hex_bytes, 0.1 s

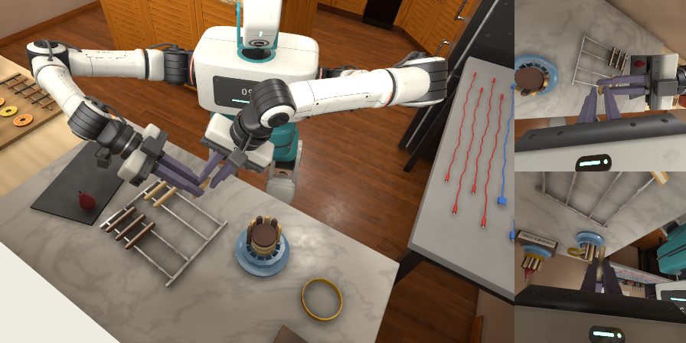R -108 573 414, 76 64 -12, 16 0 99, 14. L -82 533 409, -47 88 7, -87 -47 14, 17. Base. Camera 1618, 4 77 63, 100 -5 0

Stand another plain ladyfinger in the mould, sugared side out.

800800800800800800EBF800800800800800800F28800800800
